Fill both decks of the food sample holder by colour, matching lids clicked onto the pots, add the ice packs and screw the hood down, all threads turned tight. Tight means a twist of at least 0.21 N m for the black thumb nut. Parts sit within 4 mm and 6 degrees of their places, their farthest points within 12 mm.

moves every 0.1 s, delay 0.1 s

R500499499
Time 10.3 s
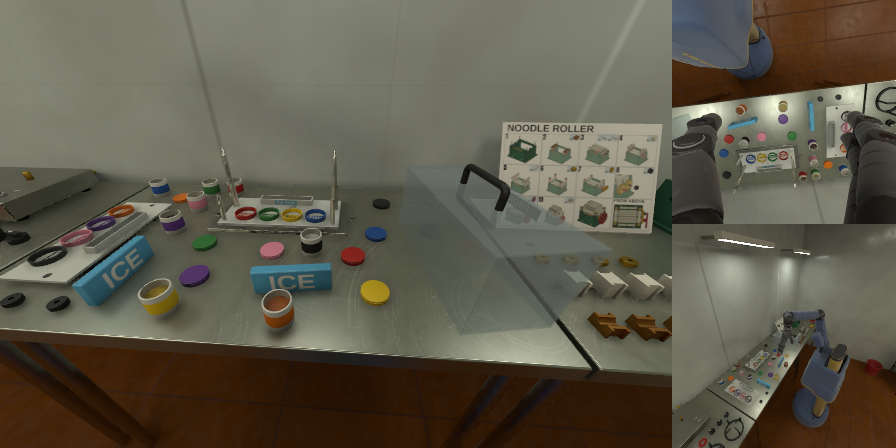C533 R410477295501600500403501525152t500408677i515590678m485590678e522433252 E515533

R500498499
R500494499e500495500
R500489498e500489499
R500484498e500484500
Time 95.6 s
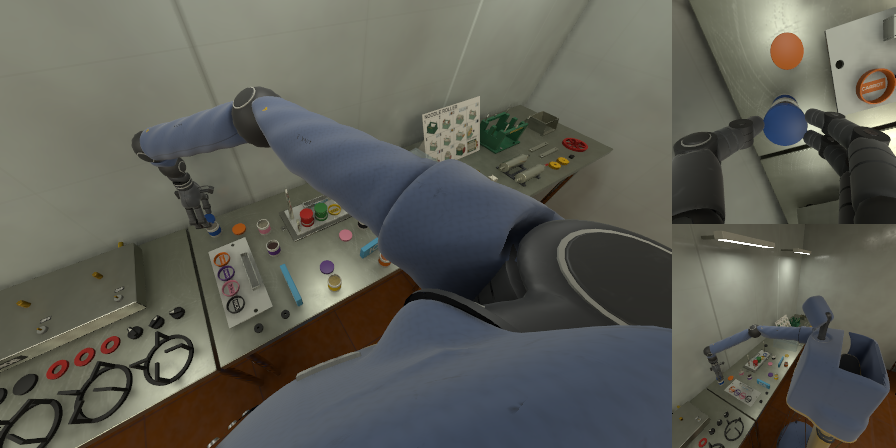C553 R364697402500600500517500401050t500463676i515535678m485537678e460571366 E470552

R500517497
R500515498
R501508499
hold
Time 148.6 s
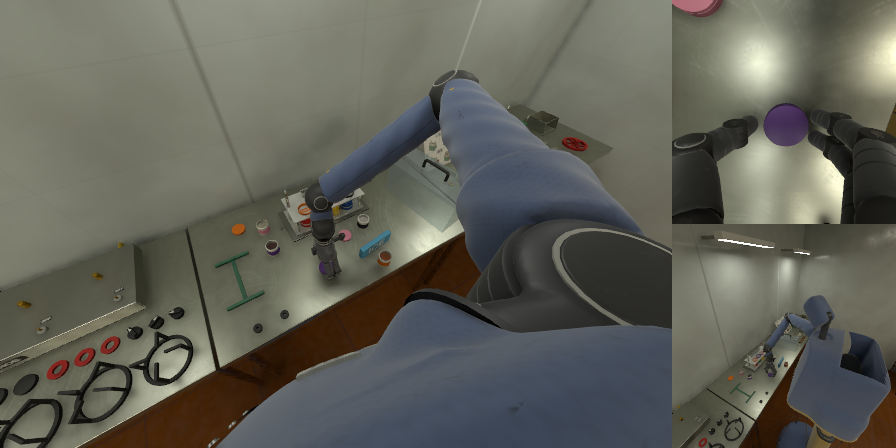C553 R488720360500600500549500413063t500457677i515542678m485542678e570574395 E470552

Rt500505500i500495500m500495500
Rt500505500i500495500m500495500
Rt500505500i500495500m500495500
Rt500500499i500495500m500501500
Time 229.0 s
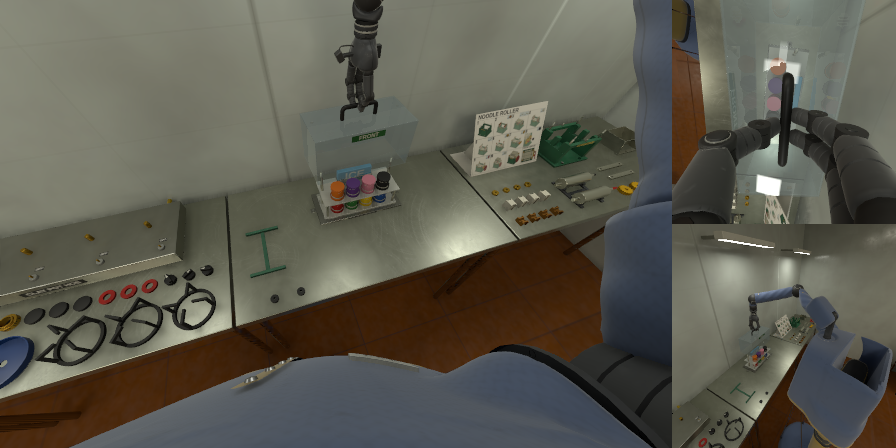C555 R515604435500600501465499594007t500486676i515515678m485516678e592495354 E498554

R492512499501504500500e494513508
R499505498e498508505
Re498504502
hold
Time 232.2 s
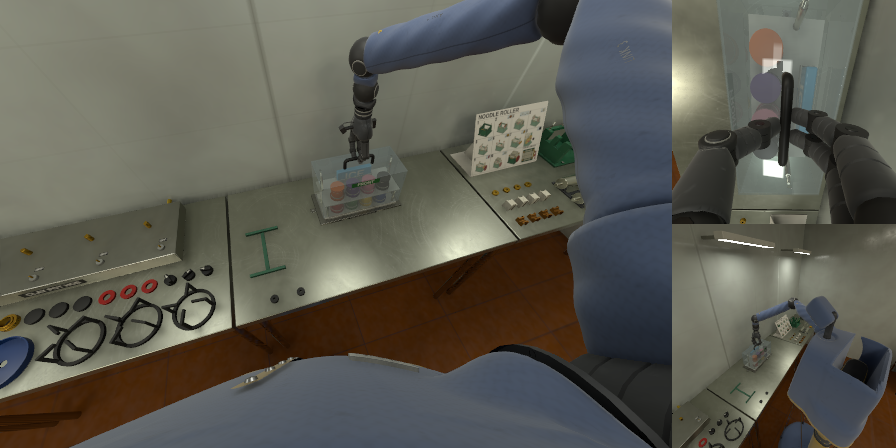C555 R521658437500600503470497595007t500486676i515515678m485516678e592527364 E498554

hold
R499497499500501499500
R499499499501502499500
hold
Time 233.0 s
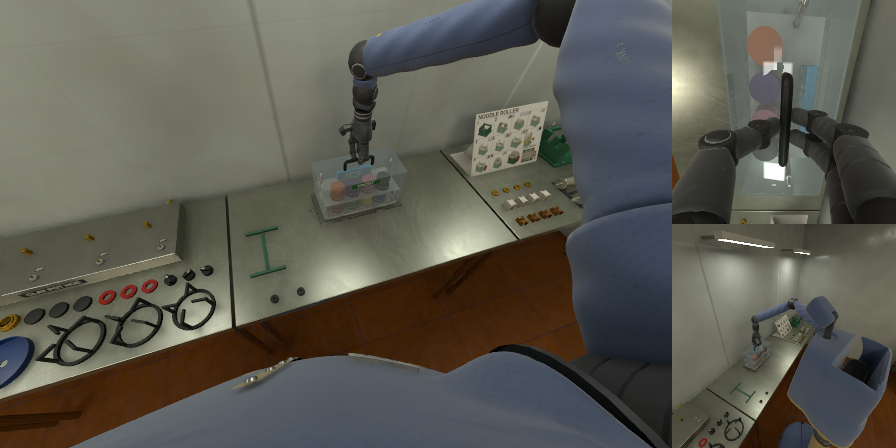C555 R521661437501600503470497595007t500486676i515515678m485516678e592528365 E498554

R499504499
hold
R499497498
hold
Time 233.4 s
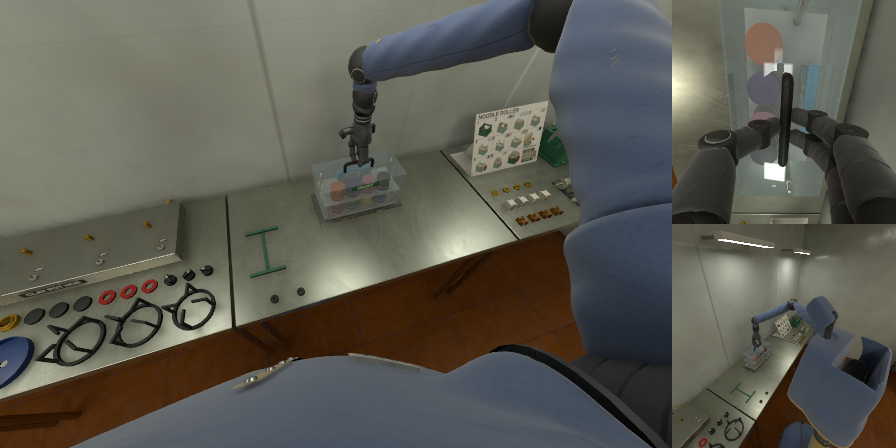C555 R521663437501600503470497595007t500486676i515515678m485516678e592530365 E498554

hold
hold
R499499498
R499501498
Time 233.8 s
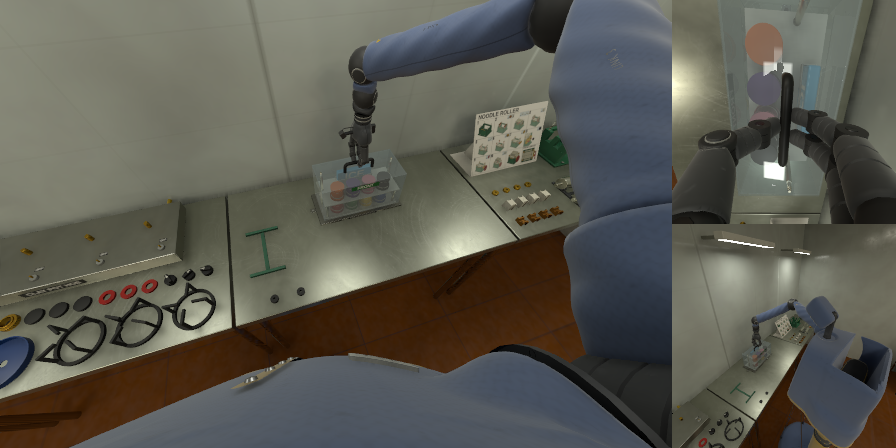C555 R521663437501600503470497595007t500486676i515515678m485516678e592530365 E498554

R499502499
R499500499
hold
hold
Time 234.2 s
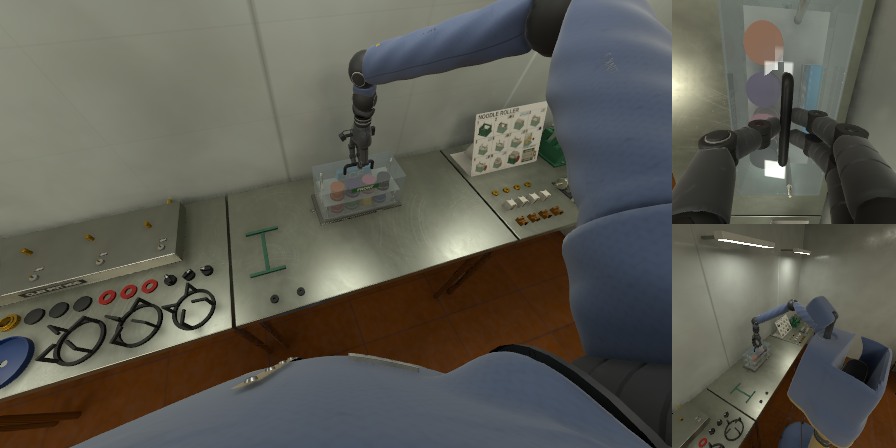C555 R521666437501600503470497595007t500486676i515515678m485516678e591531366 E498554

hold
R499498499t500514494i500486495m500487495
Rt500501500i500499500m500499500
Rt500499500i500501500m500501500
R499498498t500498500i500503500m500503500
Rt500497499i500503499m500503499
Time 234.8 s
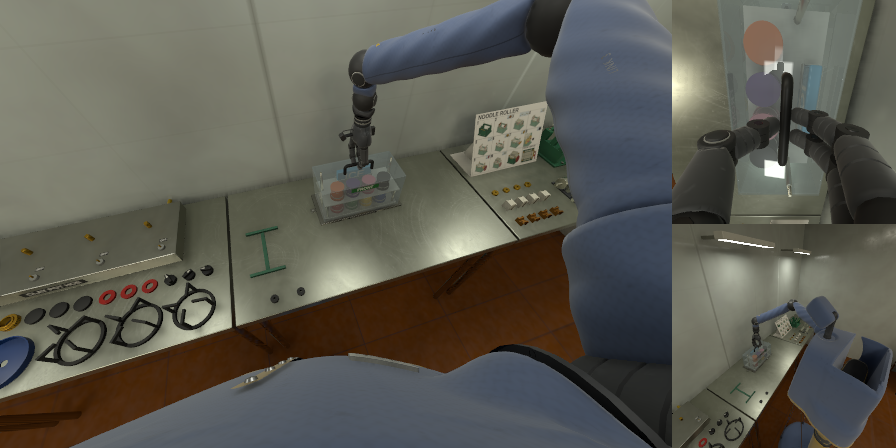C555 R521665438501600504470497595012t500483677i515517679m485518679e592532366 E498554

Rt500492499i500507499m500507499
Rt500488500i500511500m500510500
Ri500509500
Ri500505500
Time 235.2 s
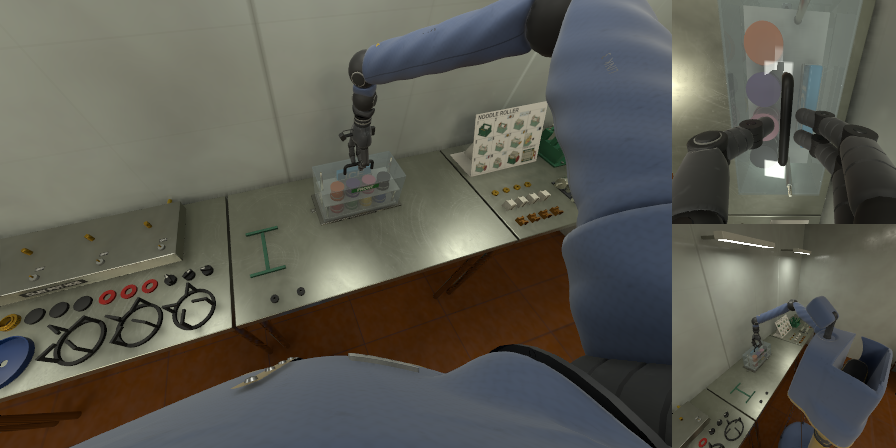C555 R521665438501600503470497595029t500474676i515526678m485526678e592531366 E498554

R499496499t500496501i500503500m500503500e495499501
R499486499t500495500i500504500m500504500
R497475497500498500500m500504500
R493471486500493500500
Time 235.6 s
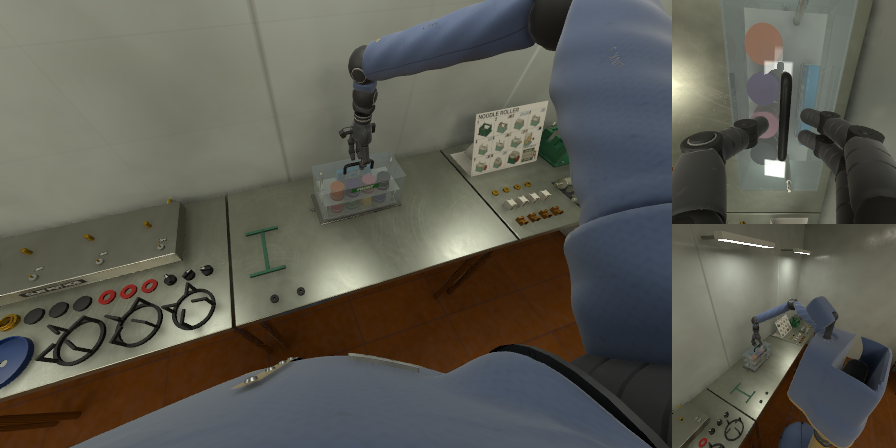C555 R521663438501600504470497595039t500469677i515530678m485530678e591529365 E498554

R488474475500487500500t500499500e503480495
R482487463500482500500e501484496
R477499455499479500500e500492498
R476510451499477500500e499499500
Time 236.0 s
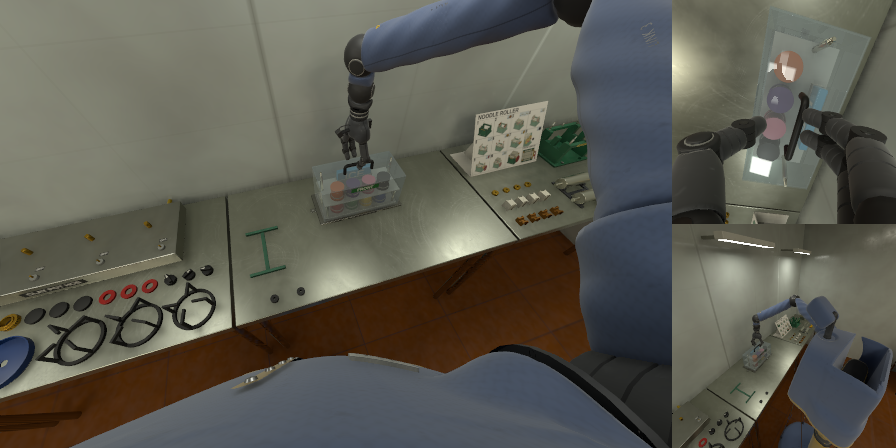C555 R515654426500600504450496587044t500466676i515532678m485533678e594520363 E498554

R475513452499475500500e494501502
R476516452499473500500e492502503
R477518453499472500500e489504504
R477519454499472500500e486506505
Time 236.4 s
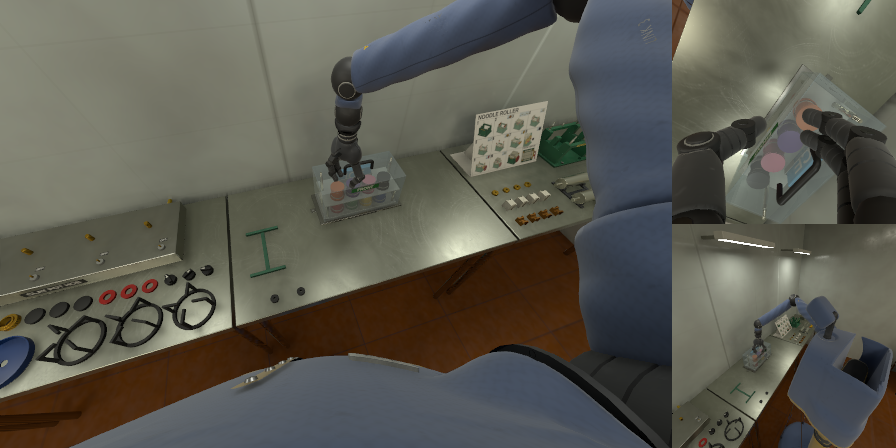C555 R505661405499600503421497561044t500466676i515532678m485533678e592519363 E498554

R476519454499471500500e485505505
R478519455499470500500e481507506
R478521455499469500500e481507506
R478522455499469500500e477510507
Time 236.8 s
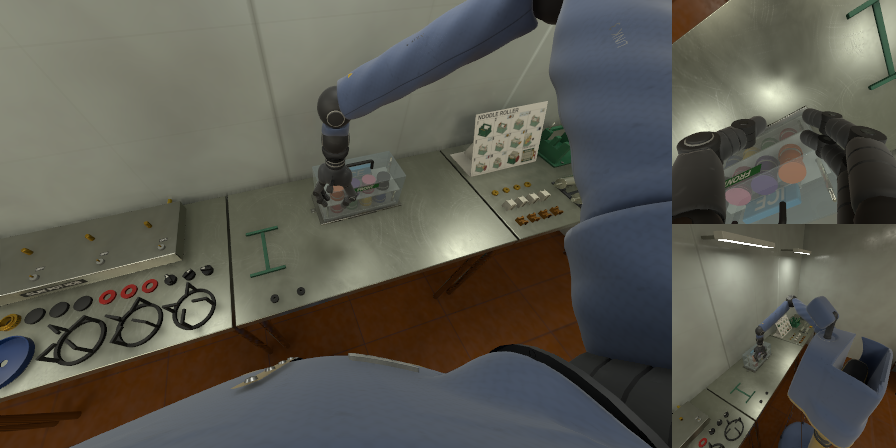C555 R496670386499600502402498521044t500466676i515532678m485533678e585520365 E498554

R478522455500469500500e474511507
R478523455500469500500e478521508
R478523456499470500500e482531508
R478523456499471499500e477528508
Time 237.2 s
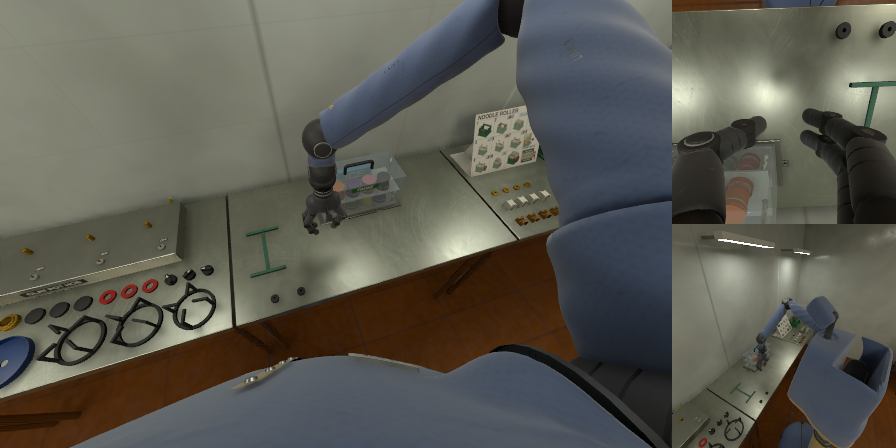C555 R487681367498600501403499474044t500466676i515532678m485533678e574525369 E498554

R478524455500471500500e472525507
R478525456500472500500e475535506
R478527456500473499500e476538506
R479527457500474500500e467532503
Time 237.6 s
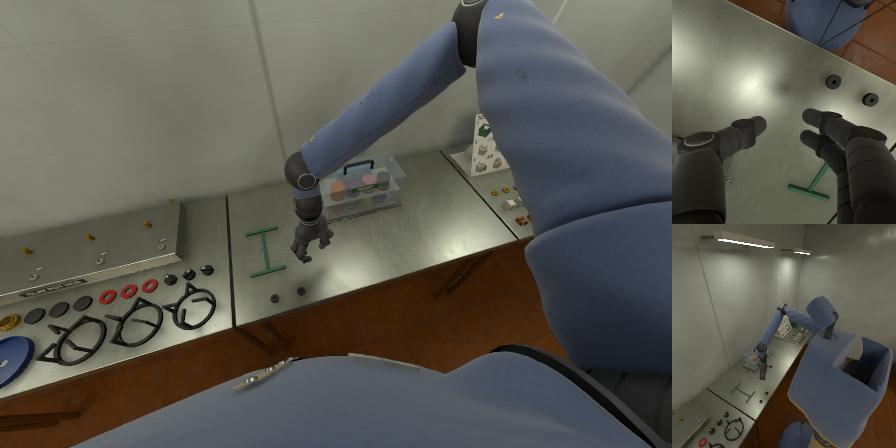C555 R478691348499600500423499436044t500466676i515532678m485533678e563537372 E498554

R479527458500476500500
R480531459500478500500
R482530464500481500500
R487527474500485500500
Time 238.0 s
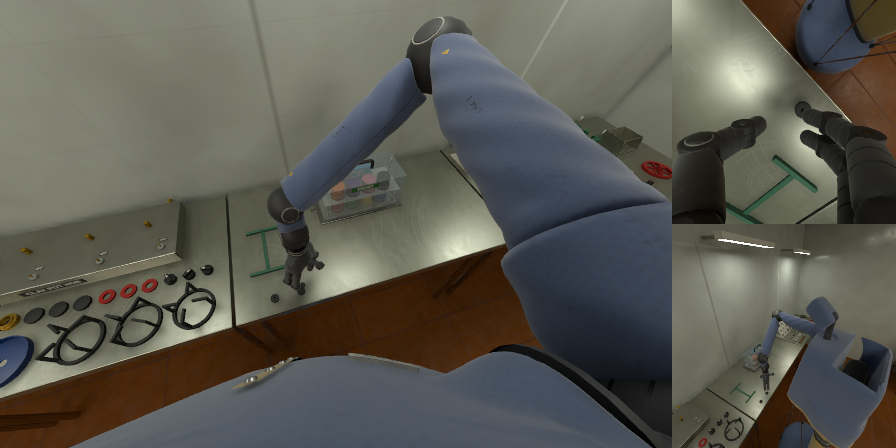C555 R470704331500600500451499413044t500466676i515532678m485533678e546550372 E498554

R493521484500490500500e483516498
R497511493
hold
hold
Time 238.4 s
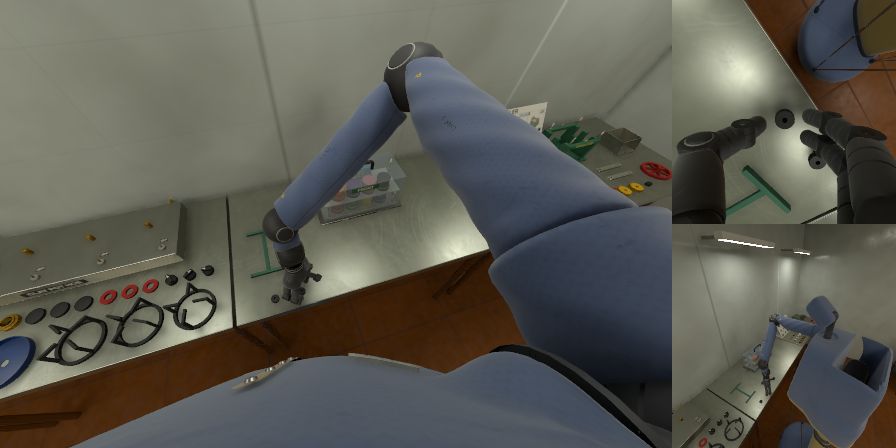C555 R468713325500600499462500408044t500466676i515532678m485533678e537559371 E498554

hold
R499499499
hold
R499503499e505509500
R499511500e512525500
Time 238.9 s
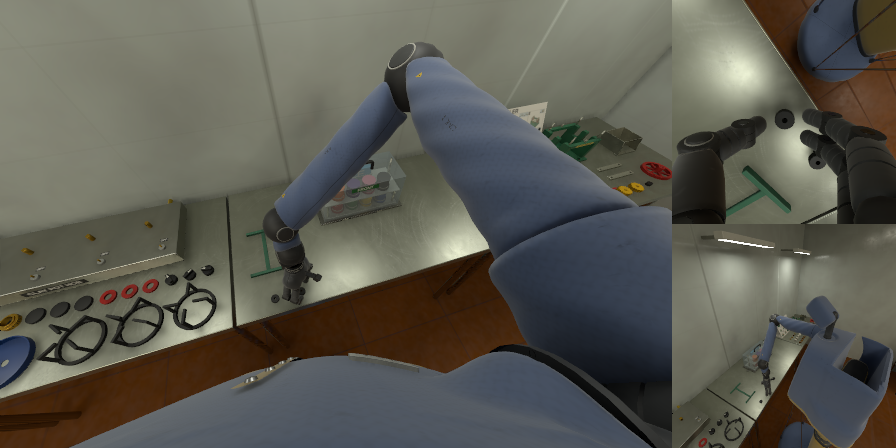C555 R467713325500600499462499408044t500466676i515532678m485533678e537559371 E498554

R500515500t500502500i500498500m500498500e515530500
R501512500t500508498i500493498m500493498e509521499
R499506499t500503499i500497499m500497499
R498503498501500500500t500509498i500492498m500492498
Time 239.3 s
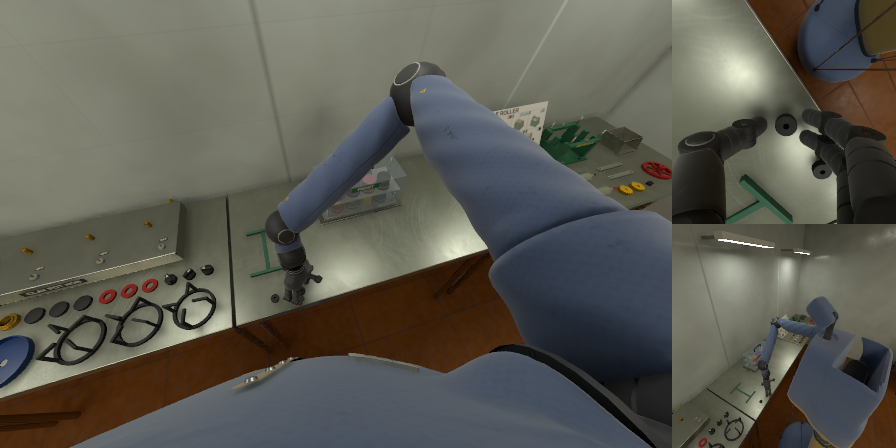C555 R468718325500600499462499408039t500469676i515530678m485531678e541567371 E498554

Rt500498501i500502501m500501501
R499499499
hold
Rt500498501
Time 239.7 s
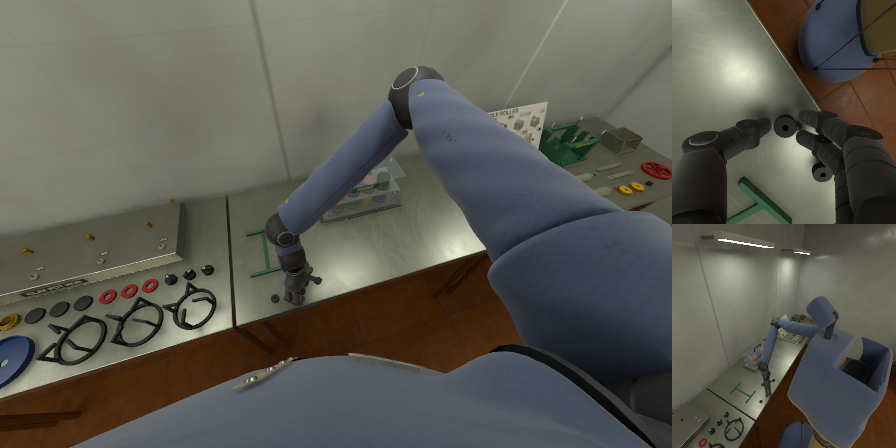C555 R468719325500600500462500408034t500471676i515528678m485528678e541569371 E498554

Rt500503500i500496500m500496500
Rt500504500m500495500
R499500499t500505500i500495500
Rt500504500i500495500m500495500
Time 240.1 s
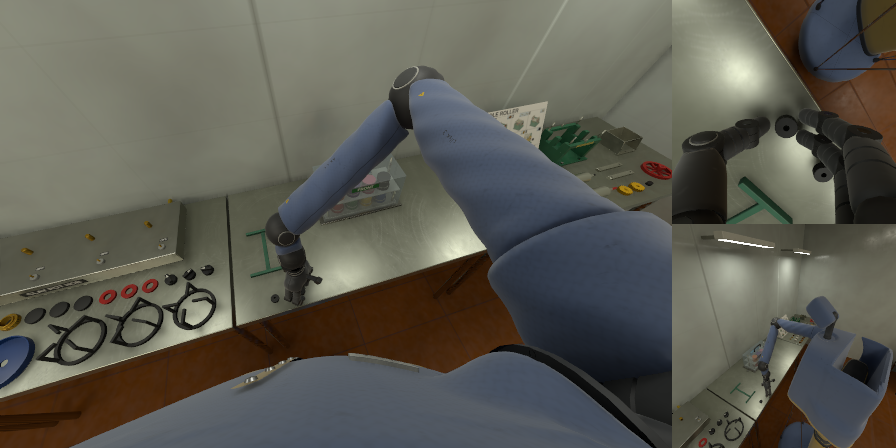C555 R467719325500600500462500408032t500472676i515527678m485526678e541568371 E498554

Rt500504500i500495500m500495500
Rt500504500i500495500m500495500
Rt500504500i500495500m500495500
Rt500499500i500495500m500501500
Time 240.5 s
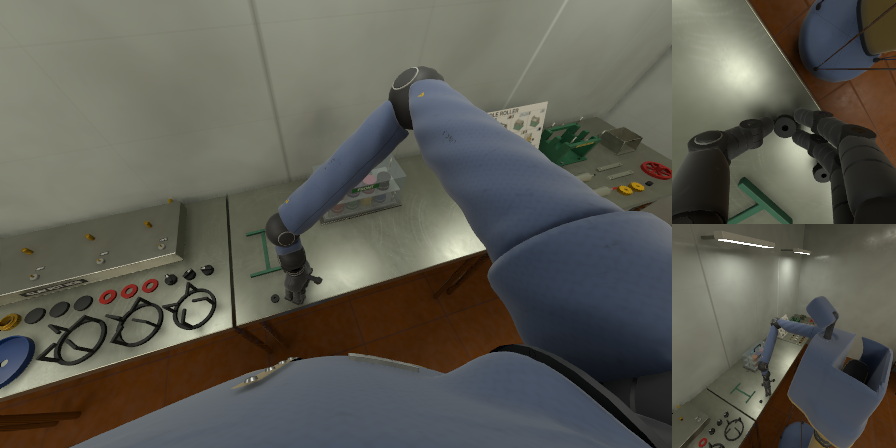C555 R468719325500600500462500408023t500476676i515521678m485521678e541569371 E498554

Ri500495500
Ri500495500
Rt500502500i500500499m500498500
Rt500506499i500498499m500495499
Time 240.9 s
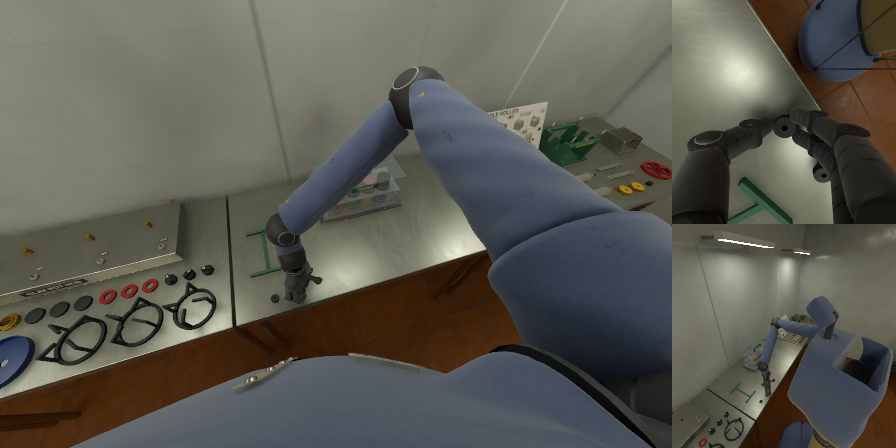C555 R468719325500600500462500408022t500475677i515516678m485522678e541569371 E498554

Rt500508498i500498499m500494499
R499497499500499500500t500508497i500495498m500493497
R500488500500498500500t500509497i500494498m500492497
R502476504500496500500
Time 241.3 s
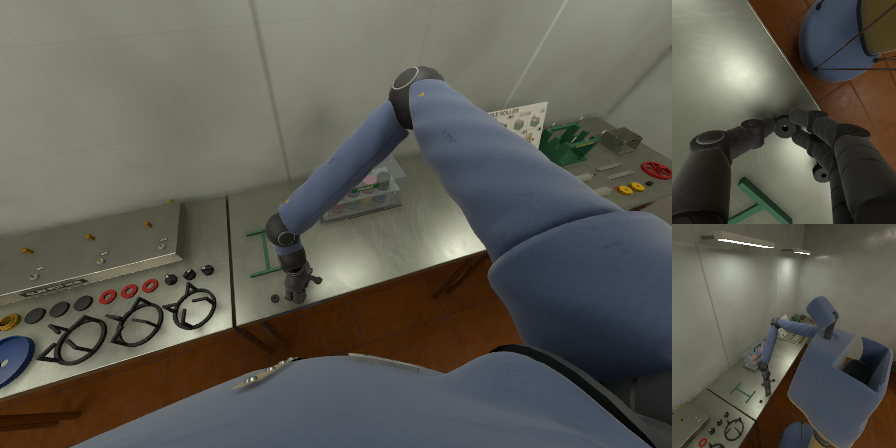C555 R468719325500600500462500407018t500478676i515516678m485521678e541568371 E498554

R509467513500491500500t500509497i500493498m500491497
R517463523500486500500e526459504
R523465531500483500500t500510497m500490497e532457502
R526469535500482499500t500512496i500492498m500489497e536463500
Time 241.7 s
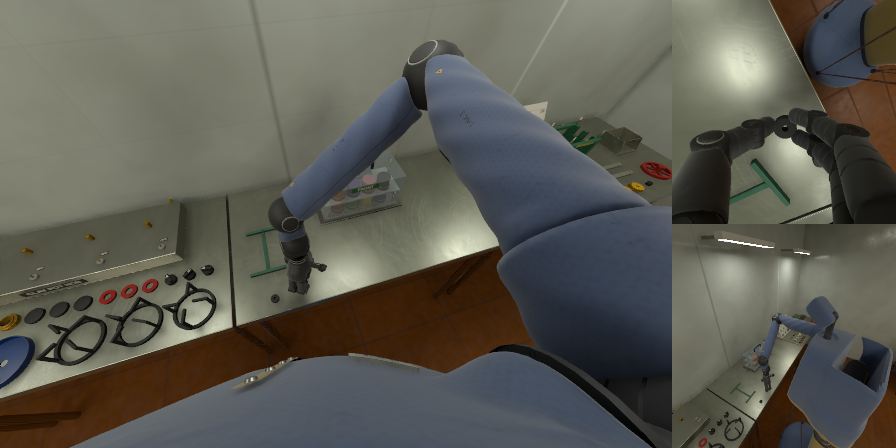C555 R471708329499600500471500404017t500478676i515515677m485521678e548556373 E498554

R527473538500480499500t500513495i500492497m500488496e550480499
R528476538500479500500e551485497
R528476539500479500500e543476495
R528478538500478499500e541485494
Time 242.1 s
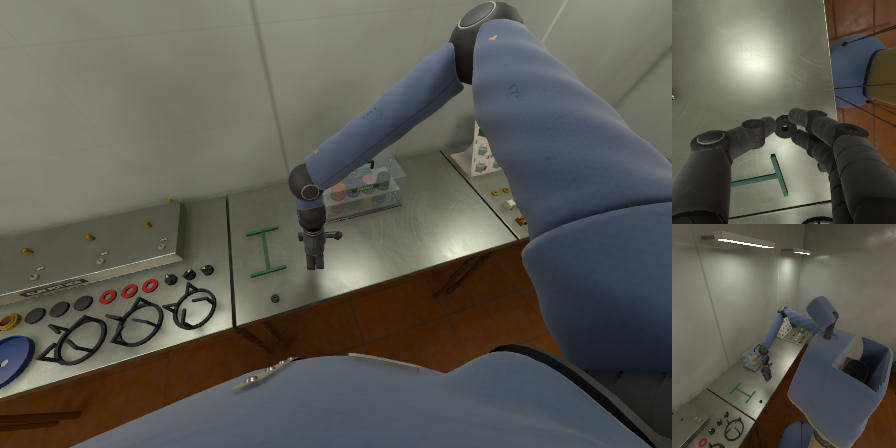C555 R484695347499600500504500400017t500479676i515515678m485520678e567544372 E498554

R527480538500477499500e543494493
R529480540501476500500
R529481540501475500500
R528480540501474499500e534492491
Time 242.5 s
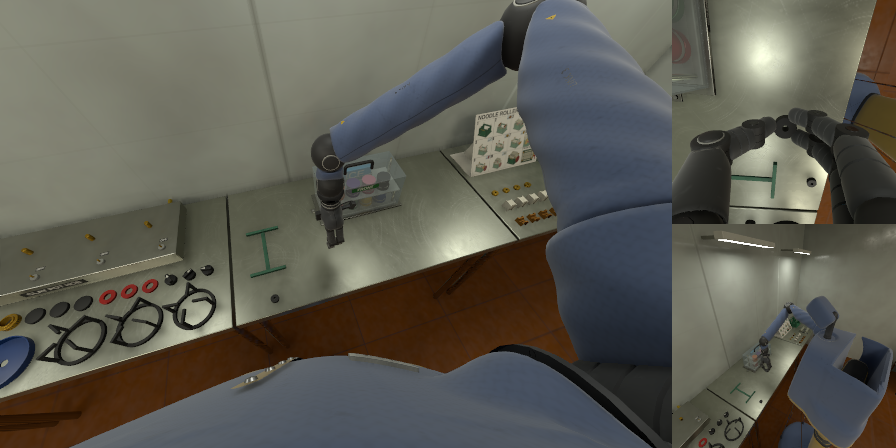C555 R496686365499600500537500407017t500479676i515515678m485520678e584537369 E498554

R528481539500474499500e533497491
R530483539500475499500e525490491
R530483541501475500500e517481491
R529483541501474500500e517483491
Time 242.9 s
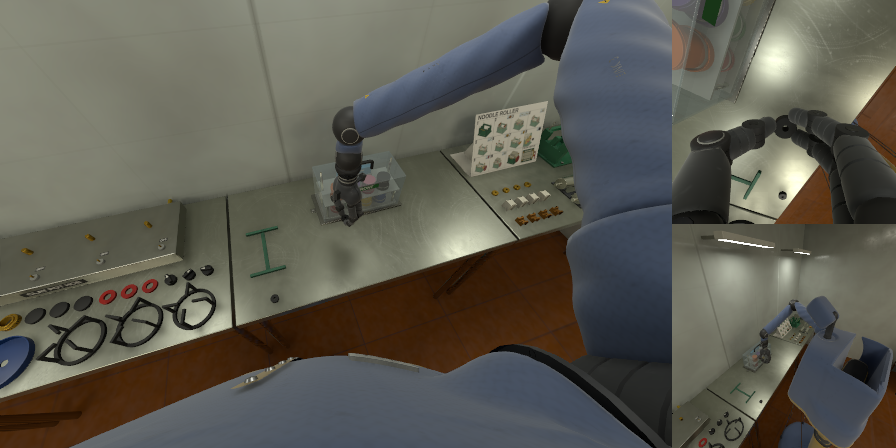C555 R509678383500600499570500428017t500479676i515515678m485520678e597531365 E498554

R529483540501474500500e522498492
R529483539500475499500e520500493
R530485540500476499500e512493494
R529485541501475500500e510496495
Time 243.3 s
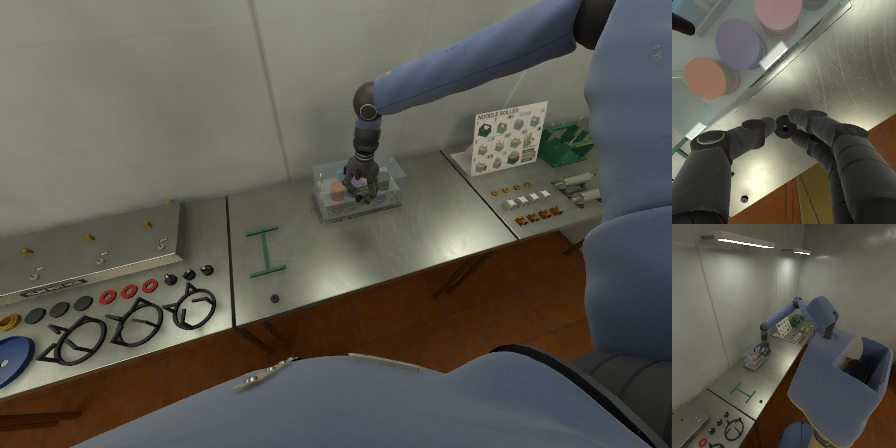C555 R520672399500600500590500455017t500479676i515515678m485520678e605527361 E498554

R529484541501476500500e513506496
R530485540501477499500e513515498
R530487540501478499500e507509499
R530487541501479500500e499501501
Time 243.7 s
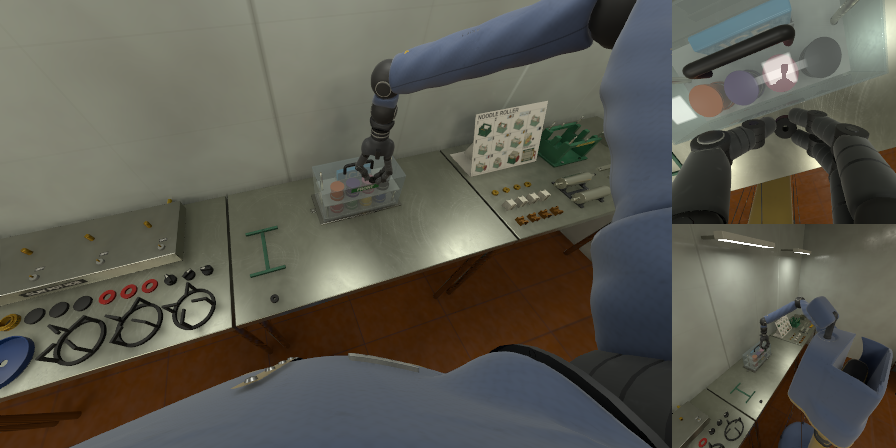C555 R535665419500600500600500495017t500479676i515515678m485520678e611527359 E498554

R529487541500479499500e498507502
R529489541501481499500e495509504
R530493540501483499500
R528495538501485500500
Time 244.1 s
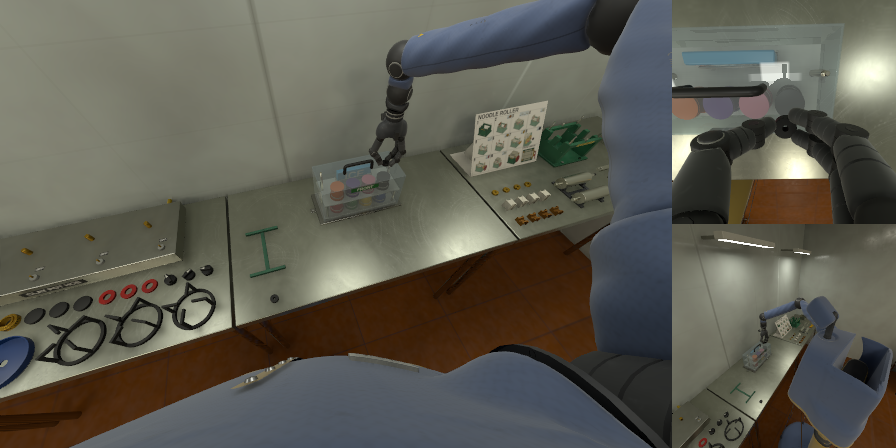C555 R548660438500600500597500525017t500479676i515515678m485520678e610529359 E498554

R521502528501488500500
R512507517501492499500
R505505507501496499500
hold
